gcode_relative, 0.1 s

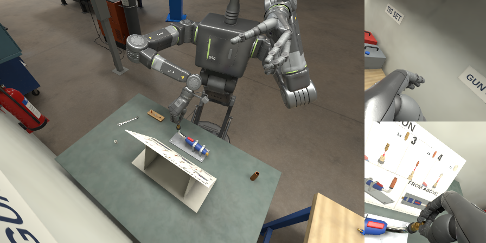R 419 -79 179, 0 2 -100, 88 -48 -1, 0, tips 13 40 124, 24 54 126, 6 50 123, -10 42 56, -22 42 51. L 489 150 660, 76 -57 -31, -61 -79 -4, 96, tips 15 12 123, 21 -106 124, 4 -106 125, -13 -107 122, -28 -104 102. Base. Camera 916 159 878, -57 -25 -79, -42 91 1

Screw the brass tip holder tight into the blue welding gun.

T1 G91 G1 X0.1 Y0.4 Z-0.1 A-0.1 B0.1 C-11.6 S0.0
T1 M100 (thumb) -1.2 -6.2 2.0
T1 M100 (index) 0.5 3.1 0.9
T1 M100 (middle) -0.1 1.8 0.3
T2 G91 G1 X-0.1 Y0.3 Z0.0
